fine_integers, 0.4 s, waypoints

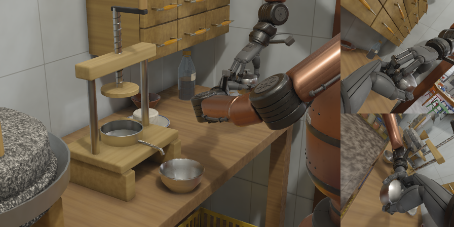R 383 -66 196, 0 0 -100, 60 80 0, 60, tips 13 5 105, 17 79 107, 3 76 105, -11 76 102. L 388 -66 192, -74 -67 -1, -67 74 0, 59, tips 13 -1 105, 18 -73 105, 3 -74 105, -11 -67 102. Camera 160 1350 647, 29 -89 -36, -95 -31 -1
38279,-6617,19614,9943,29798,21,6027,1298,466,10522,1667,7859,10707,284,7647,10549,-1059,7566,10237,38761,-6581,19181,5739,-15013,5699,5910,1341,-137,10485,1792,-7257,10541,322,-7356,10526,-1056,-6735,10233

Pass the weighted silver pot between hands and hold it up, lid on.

38242,-6551,19576,9877,29823,20,6196,1289,238,10518,1667,8083,10653,269,7865,10552,-1059,7816,10237,38777,-6609,19189,5705,-15021,5672,4430,1350,-2917,10340,1708,-5477,10325,316,-6292,10330,-1037,-6390,10211
